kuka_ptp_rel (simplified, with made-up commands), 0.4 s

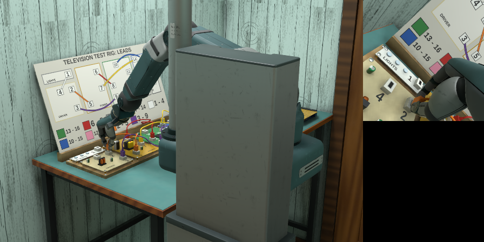R joints -79 69 69 -2 -11, 194 721 57, 14 11 -98, 4 99 11, 2, tips 16 35 124, 16 59 126, 7 45 63. Torso joints 695. Base. Camera -927 -565 698, 73 61 -31, 65 -76 0

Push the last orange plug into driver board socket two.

PTP_REL {A1 0.01, A2 0.16, A3 -0.20, A4 0.05, A5 -0.01}
GRIP(0.0)
